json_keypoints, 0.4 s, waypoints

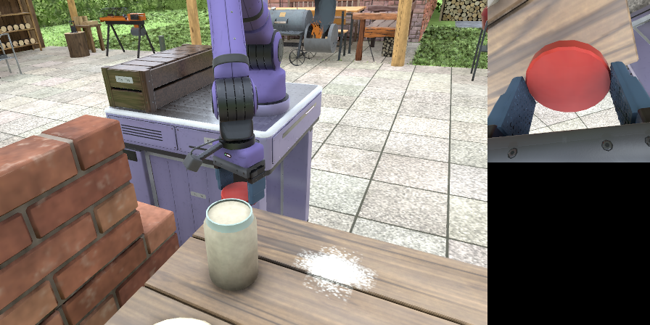R 437 -625 977, 1 0 -100, -96 28 -1, 78. Camera 747 -1163 1358, -43 78 -46, 88 46 -5
{"arm": {"points": [435.9, -625.4, 1097.5, 483.9, -638.8, 977.9, 390.0, -611.5, 977.1]}}

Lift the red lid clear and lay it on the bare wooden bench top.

{"arm": {"points": [436.8, -624.2, 1025.3, 479.7, -637.1, 905.6, 395.1, -612.5, 905.1]}}
